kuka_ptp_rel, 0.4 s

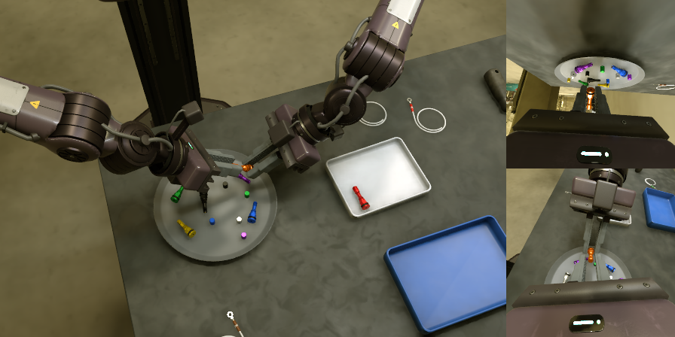R joints 93 40 -116 108 -23 14 -127, 442 32 98, -1 73 -68, 96 20 20, 17. L joints 63 59 -84 106 -42 19 45, 442 72 69, 0 -77 -64, 100 0 0, 15. Torso joints 727. Base. Camera 837 -70 824, -45 17 -88, 32 95 1

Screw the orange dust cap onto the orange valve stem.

R: PTP_REL {A1 0.72, A2 -0.27, A3 -1.05, A4 -0.10, A5 0.97, A6 0.35, A7 -7.77}
R: GRIP(0.0)
L: GRIP(0.0)
